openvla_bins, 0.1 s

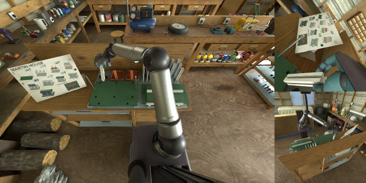R -293 -203 753, -19 34 92, -98 -11 -16, 20, tips 15 29 124, 23 64 126, 6 64 125, -10 43 56, -22 42 51. Base. Head 0 56. Camera 723, 0 -56 -83

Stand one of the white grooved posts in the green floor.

121 130 132 127 128 128 13 128 128 128 128 128 128 128 128 128 128 128 128 128 128 128 128 128 128 128 128
